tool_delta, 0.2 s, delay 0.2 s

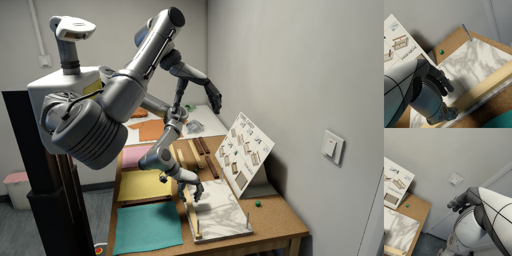R 3 256 751, 0 100 0, 100 0 4, 104, tips 9 -10 133, 25 112 135, 7 113 135, -11 113 131. L -24 701 901, 2 100 4, -99 2 -15, 31, tips 15 -27 134, 25 -74 135, 7 -74 135, -12 -75 131. Base. Camera 771, -1 39 92, 100 2 0

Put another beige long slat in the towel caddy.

R500500500500500500500 L471498436500500500499t500500500i500500500m500500500r500500500
